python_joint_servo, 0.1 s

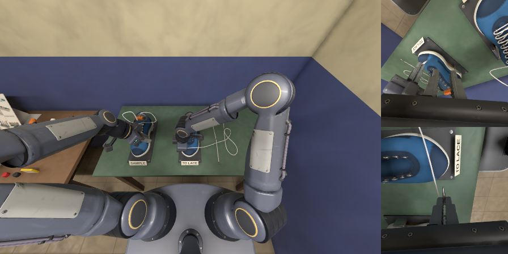R joints -22 47 18 111 -44 36 -19, 368 60 162, 6 17 -98, -100 -5 -7, 4. L joints -3 0 -14 128 9 38 -68, 360 211 272, 25 -38 -89, 75 65 -6, 20. Torso joints 580. Base. Head 0 54. Camera 45 2 804, 59 0 -81, 0 -100 0
right.servo_j([-0.390, 0.820, 0.323, 1.932, -0.765, 0.621, -0.337])
right.gripper.move(0.004)
left.servo_j([-0.058, 0.003, -0.247, 2.232, 0.159, 0.669, -1.189])
left.gripper.move(0.020)
torso.move(0.580)
base.move(0.000, 0.000, 0.000)
head.move(0.000, 0.942)

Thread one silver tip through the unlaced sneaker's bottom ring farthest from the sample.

right.servo_j([-0.257, 0.846, 0.387, 1.900, -0.803, 0.610, -0.587])
right.gripper.move(0.000)
